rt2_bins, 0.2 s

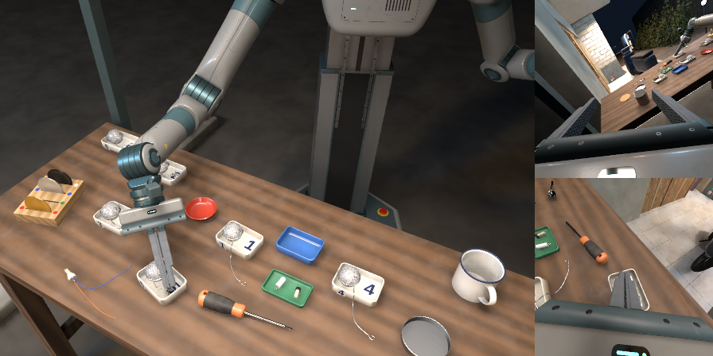R 711 -456 39, 60 26 -75, 41 -91 1, 1. L 414 418 285, 80 -57 -19, -59 -73 -34, 128. Base. Camera 1244 -219 817, -75 -4 -67, -6 100 0

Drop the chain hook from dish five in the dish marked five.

0 128 128 128 128 128 128 245 128 128 128 128 128 128 0 128 128 128
